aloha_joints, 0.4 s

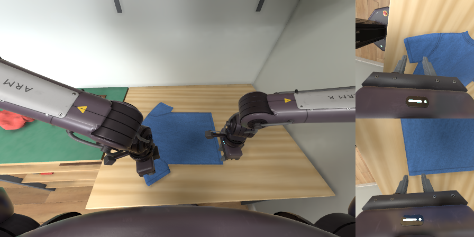R joints 123 49 -130 134 -66 6 79, 346 -196 870, 0 0 -100, 100 -1 0, 35. L joints 133 28 -123 143 -55 15 124, 285 105 906, 0 0 -100, 96 27 0, 43. Torso joints 663. Base. Head 0 50. Camera 131 -1 1369, 64 0 -77, 0 -100 0
[2.328, 0.490, -2.150, 2.494, -0.954, 0.263, 2.168, 0.39, 2.153, 0.863, -2.266, 2.334, -1.154, 0.112, 1.376, 0.32, 0.663, 0.000, 0.000, 0.000, -0.001, 0.871]

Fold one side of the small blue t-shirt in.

[1.774, 0.651, -1.750, 2.520, -1.407, 0.047, 1.981, 0.33, 2.064, 0.873, -2.235, 2.314, -1.162, 0.049, 1.359, 0.32, 0.663, 0.000, 0.000, 0.000, -0.001, 0.871]
